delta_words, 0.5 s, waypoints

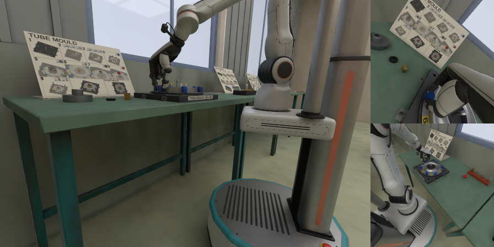R -116 5 821, 0 100 0, -78 0 62, 8, tips 22 45 176, 24 86 178, 9 63 90, -14 60 80, -32 60 73. Base. Camera 888, 1 21 98, 100 -3 0

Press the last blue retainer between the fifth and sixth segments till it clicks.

R right 1 down 10 tipaway 0 close 8t503534488i504468486m500501499r500501499l501499500 B500500500
